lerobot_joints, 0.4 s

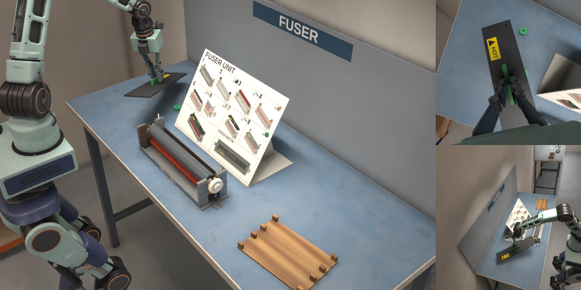R joints -43 29 -32 105 21 42 -39, 527 156 137, 16 3 -99, 63 -77 7, 11. Torso joints 389. Base. Camera -201 -1255 1013, 46 65 -61, 81 -59 -2
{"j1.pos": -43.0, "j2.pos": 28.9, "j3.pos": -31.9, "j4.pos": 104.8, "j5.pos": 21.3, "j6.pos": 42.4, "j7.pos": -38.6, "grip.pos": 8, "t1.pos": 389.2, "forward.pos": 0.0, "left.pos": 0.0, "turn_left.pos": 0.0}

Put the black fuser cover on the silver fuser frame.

{"j1.pos": -29.8, "j2.pos": 23.1, "j3.pos": -29.3, "j4.pos": 108.2, "j5.pos": 21.0, "j6.pos": 50.0, "j7.pos": -65.4, "grip.pos": 0, "t1.pos": 388.7, "forward.pos": 0.1, "left.pos": 0.0, "turn_left.pos": 0.0}
